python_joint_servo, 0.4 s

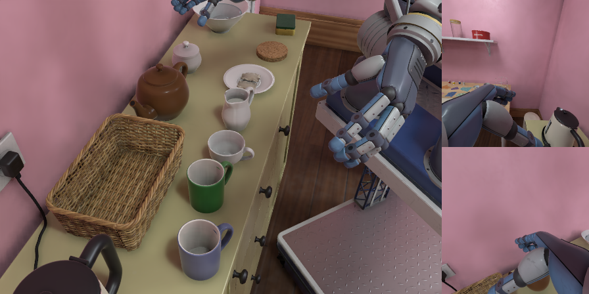R joints 18 -10 0 140 48 -20 34, 608 -301 355, 86 10 -49, 8 -100 -5, 81, tips 13 -10 103, 18 89 104, 3 90 105, -11 90 102. L joints 6 -15 6 124 -60 19 133, 647 165 451, 74 -31 -59, -41 -91 -5, 81, tips 13 10 103, 18 -89 104, 3 -89 105, -11 -90 102. Torso joints 517. Camera 922 431 762, -33 -63 -70, -88 47 0
right.servo_j([0.322, -0.178, -0.008, 2.441, 0.835, -0.347, 0.602])
right.gripper.move(0.081)
right.move_thumb(0.013, -0.010, 0.103)
right.move_index(0.018, 0.089, 0.104)
right.move_middle(0.003, 0.090, 0.105)
right.move_ring(-0.011, 0.090, 0.102)
left.servo_j([0.108, -0.267, 0.101, 2.159, -1.053, 0.330, 2.321])
left.gripper.move(0.081)
left.move_thumb(0.013, 0.010, 0.103)
left.move_index(0.018, -0.089, 0.104)
left.move_middle(0.003, -0.089, 0.105)
left.move_ring(-0.011, -0.090, 0.102)
torso.move(0.517)

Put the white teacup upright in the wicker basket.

right.servo_j([0.324, -0.178, -0.008, 2.440, 0.838, -0.345, 0.598])
right.gripper.move(0.072)
right.move_index(0.014, 0.089, 0.104)
right.move_middle(0.003, 0.052, 0.093)
right.move_ring(-0.011, 0.054, 0.097)
left.servo_j([0.106, -0.266, 0.100, 2.157, -1.049, 0.331, 2.317])
